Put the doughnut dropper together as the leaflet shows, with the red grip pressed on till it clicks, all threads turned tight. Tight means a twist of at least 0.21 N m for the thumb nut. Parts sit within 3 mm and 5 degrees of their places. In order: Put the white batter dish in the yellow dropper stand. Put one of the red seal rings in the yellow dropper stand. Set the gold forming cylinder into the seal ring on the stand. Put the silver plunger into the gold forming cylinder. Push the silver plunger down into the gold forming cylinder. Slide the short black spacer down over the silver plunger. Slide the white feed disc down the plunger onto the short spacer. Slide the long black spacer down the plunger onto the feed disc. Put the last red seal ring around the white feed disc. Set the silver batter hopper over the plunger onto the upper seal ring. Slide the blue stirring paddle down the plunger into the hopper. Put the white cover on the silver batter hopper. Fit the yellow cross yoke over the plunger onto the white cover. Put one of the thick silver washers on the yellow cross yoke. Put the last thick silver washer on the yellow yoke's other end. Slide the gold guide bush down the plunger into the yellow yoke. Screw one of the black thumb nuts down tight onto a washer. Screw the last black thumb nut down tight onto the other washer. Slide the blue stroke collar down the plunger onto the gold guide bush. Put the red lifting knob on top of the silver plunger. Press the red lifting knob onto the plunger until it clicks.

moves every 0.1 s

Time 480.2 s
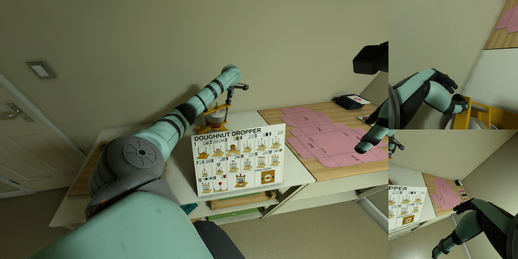C544 R576543289500600500578500562081t513490603i518589604m503590605e590491207 L547601418500600500476499403035t518487605i518438606m504440604e487574347 E552541

L481499501
L483499491t493493500
L489499482t495493499m500499500
L499499483t499498500
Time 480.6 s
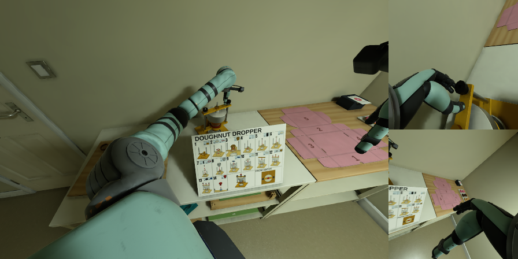C544 R576543289500600500578500562081t513490603i518589604m503590605e591491206 L542601414500600500477500403032t511482604i518436606m504439605e480579347 E552541

L508498490t501500500
L513498493i500504499
L515498493t501501500i501506499
L514498492i501509499
